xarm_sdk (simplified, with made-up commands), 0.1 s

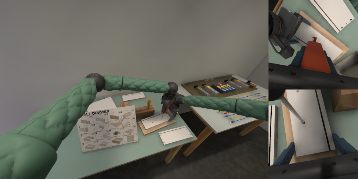R 702 -313 36, -18 46 -87, 93 37 0, 100. L 666 -264 190, 0 0 -100, -71 71 0, 42. Base. Camera 149 -6 801, 78 0 -62, 0 -100 0
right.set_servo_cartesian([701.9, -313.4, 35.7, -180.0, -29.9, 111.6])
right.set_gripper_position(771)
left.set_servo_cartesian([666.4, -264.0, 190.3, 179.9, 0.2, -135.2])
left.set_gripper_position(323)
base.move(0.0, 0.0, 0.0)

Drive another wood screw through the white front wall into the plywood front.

right.set_servo_cartesian([701.8, -313.1, 36.2, -179.7, -30.0, 111.4])
right.set_gripper_position(692)
left.set_servo_cartesian([666.2, -263.0, 175.1, 180.0, 0.2, -135.3])
left.set_gripper_position(245)
base.move(-0.1, 0.0, 0.0)
